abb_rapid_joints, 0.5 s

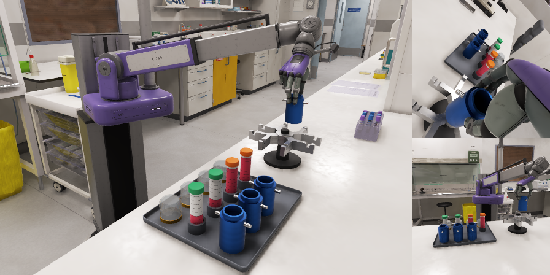R joints -40 101 261 -38 -110 98, 666 366 217, 0 -1 -100, 37 -93 1, 46, tips 16 17 122, 24 78 123, 6 78 123, -8 29 65, -17 31 57. Torso joints 672. Base. Camera 1284 -375 454, -78 51 -37, 55 84 0
MoveAbsJ [-39.7,101.4,260.5,-38.1,-110.0,97.6], vmax, fine, tool0;
g_MoveTo 45.8;
Set_thumb [15.7,17.0,121.9];
Set_index [24.3,77.8,123.0];
Set_middle [6.4,78.0,123.0];
Set_ring [-7.9,28.6,64.8];
Set_little [-17.1,31.1,56.6];
Set_torso [671.6];
Set_base [0.0,0.0,0.0];

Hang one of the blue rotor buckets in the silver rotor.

MoveAbsJ [-45.2,99.3,265.7,-36.6,-111.7,103.6], vmax, fine, tool0;
g_MoveTo 31.3;
Set_thumb [17.6,43.6,114.0];
Set_index [22.5,64.8,121.0];
Set_middle [6.0,62.5,118.7];
Set_ring [-8.1,28.7,63.9];
Set_little [-16.6,31.2,57.0];
Set_base [0.0,0.1,0.0];
